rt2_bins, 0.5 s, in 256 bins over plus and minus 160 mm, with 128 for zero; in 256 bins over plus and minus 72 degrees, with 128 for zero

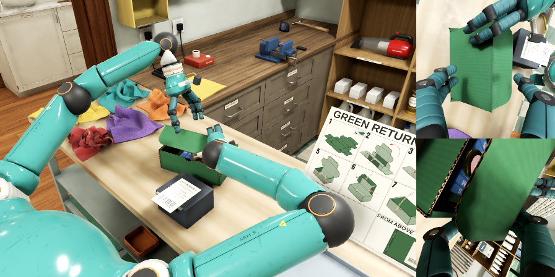R 610 -80 978, 79 40 -47, 22 53 82, 50, tips 0 -34 146, 12 33 147, -12 33 147. L 592 25 1038, -12 -36 -93, -99 -3 14, 101, tips 0 60 146, 12 -58 147, -12 -58 147. Base. Camera -128 -489 1555, 71 44 -55, 51 -86 -2

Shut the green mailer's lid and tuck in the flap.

0 128 128 128 128 128 128 162 128 128 128 128 128 128 128 128 128 123 126 103 128 126 129 56 128 127 128 128 129 128 128 129 128 128 128 128
